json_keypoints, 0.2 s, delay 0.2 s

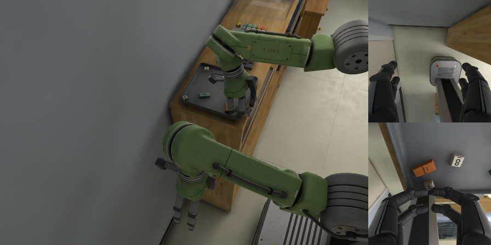R 399 -90 23, -31 1 -95, -1 -100 0, 4, tips 18 -10 131, 18 10 130, -18 10 130, -18 -11 131. L 419 242 63, 0 0 -100, 0 -100 0, 126, tips 18 74 147, 18 -74 147, -18 -74 147, -18 74 147. Base. Camera 284 452 749, 31 -48 -82, -90 -43 -9
{"right": {"points": [436.5, -90.9, 137.0, 399.4, -78.1, 23.0, 399.1, -102.2, 22.9], "thumb": [18.3, -9.9, 130.8], "index": [18.4, 10.2, 130.4], "middle": [-18.4, 10.3, 130.5], "ring": [-18.4, -10.8, 130.6]}, "left": {"points": [419.2, 242.1, 182.8, 418.9, 169.1, 62.8, 418.9, 315.2, 62.8], "thumb": [18.4, 74.0, 146.6], "index": [18.4, -74.1, 146.5], "middle": [-18.4, -74.1, 146.5], "ring": [-18.4, 74.1, 146.5]}, "base": [0.0, 0.0, 0.000]}

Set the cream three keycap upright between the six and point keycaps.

{"right": {"points": [436.0, -91.1, 131.3, 398.9, -80.4, 17.3, 398.7, -100.4, 17.2], "thumb": [18.3, -8.0, 129.9], "index": [18.4, 6.2, 129.5], "middle": [-18.4, 6.3, 129.6], "ring": [-18.4, -6.8, 129.7]}, "left": {"points": [418.9, 242.1, 182.8, 418.8, 169.1, 62.8, 418.8, 315.2, 62.9]}, "base": [-0.1, 0.0, 0.000]}
